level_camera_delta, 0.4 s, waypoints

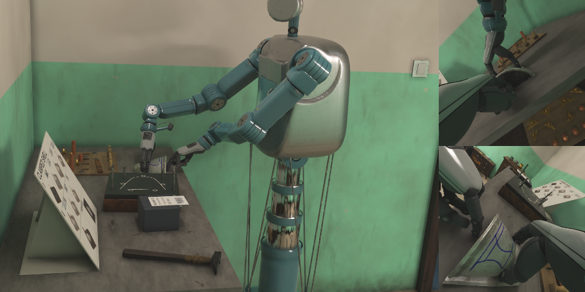R -248 677 2157, -1 100 0, -7 0 -100, 63, tips 8 10 125, 20 88 126, 3 88 125. L -115 693 2163, -20 98 0, 94 19 27, 0, tips 33 -78 95, 27 -99 125, 5 -40 64. Base. Camera 1535, 2 26 97, 100 -6 0

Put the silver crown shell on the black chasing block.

R508504501501499498485t509541490i500471496m502485498 L493500499500499500500t500500500i503479491m500500500 B500500500
